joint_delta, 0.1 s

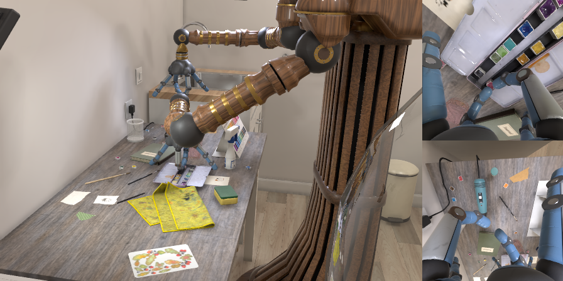R joints 87 82 -91 96 81 -90 -114, 561 -660 214, 0 0 -100, -55 84 0, 21, tips 0 -20 163, 144 0 160, 0 20 163, -146 0 157. L joints 5 56 -90 91 58 -84 -13, 510 -210 15, -4 -10 -99, 15 98 -11, 9, tips 0 14 163, 136 0 165, 0 -15 164, -135 0 167. Torso joints 346. Base. Camera 342 1567 749, 3 -95 -33, -100 -4 3

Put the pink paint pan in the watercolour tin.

Rt500500499i504500496m500500500r499500500 L475511495491491474522496t500499500i500500500m500503498r494500495 B500500500
